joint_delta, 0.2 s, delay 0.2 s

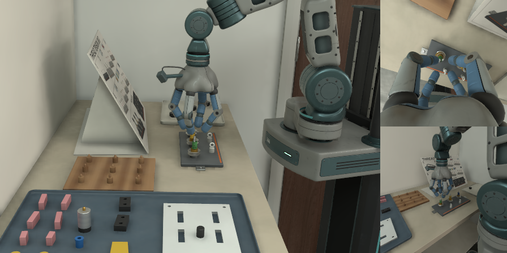R joints -66 89 5 117 0 58 105, 421 22 97, 0 0 -100, -63 -77 0, 37, tips 0 -28 157, 28 0 157, 0 28 157, -28 0 157. Torso joints 549. Base. Camera 873 1170 504, -34 -89 -32, -94 34 4

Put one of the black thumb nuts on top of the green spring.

R570542497487493517300501t500500500i501500500m500500500r499500500 B500500500
